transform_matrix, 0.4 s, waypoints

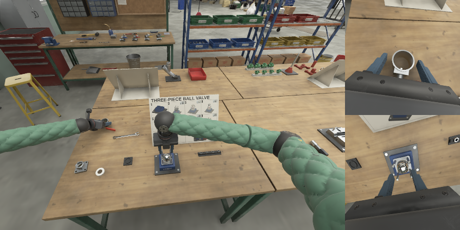R 568 35 134, 0 0 -100, 11 -99 0, 46. L 871 485 31, 75 -20 -63, -25 -97 0, 80. Base. Head 0 42. Camera 149 5 764, 74 0 -68, 0 -100 0
right matrix: 0.994 0.112 -0.002 0.568 0.112 -0.994 0.004 0.035 -0.001 -0.004 -1.000 0.134; gripper: 0.046
left matrix: 0.609 -0.247 0.754 0.871 -0.151 -0.969 -0.195 0.485 0.779 0.005 -0.627 0.031; gripper: 0.080
base: 0.000 0.000 0.000
head: -0.001 0.733

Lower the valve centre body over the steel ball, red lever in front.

right matrix: 0.994 0.113 -0.003 0.567 0.113 -0.994 0.005 0.035 -0.002 -0.005 -1.000 0.138
left matrix: 0.608 -0.246 0.755 0.872 -0.151 -0.969 -0.194 0.484 0.780 0.004 -0.626 0.029; gripper: 0.040
head: -0.001 0.732
